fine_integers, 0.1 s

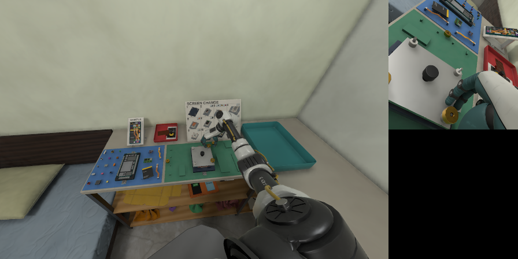R 505 -434 66, 0 0 -100, 52 86 0, 41, tips 19 13 125, 24 69 126, 6 69 125, -10 40 66, -22 39 59. Base. Head -32 40. Camera 72 -51 695, 64 -40 -66, -52 -85 1
50488,-43430,6602,-8412,-30268,10,4109,1857,1272,12540,2413,6855,12574,625,6907,12495,-985,4017,6553,-2154,3943,5912,0,0,0,-5509,6981

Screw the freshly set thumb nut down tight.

50507,-43243,6747,-8411,-30260,34,2929,1471,2484,12445,2411,6825,12575,623,6911,12492,-990,4020,6537,-2133,3945,5884,10,3,4,-5480,6984
